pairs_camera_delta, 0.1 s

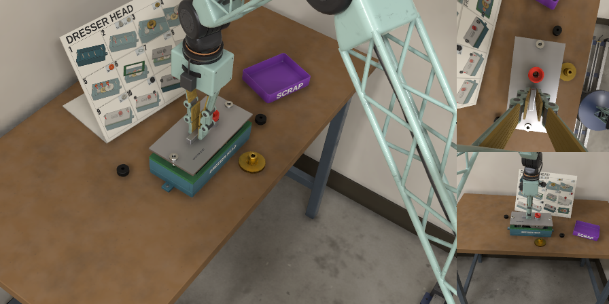R -73 -62 1569, -7 66 74, 82 46 -34, 15. Camera 1249, 7 -67 -74

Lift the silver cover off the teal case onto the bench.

position x=+0 y=-9 z=-12 rotation rx=+0.1 ry=+0.1 rz=-0.1 grip=-15
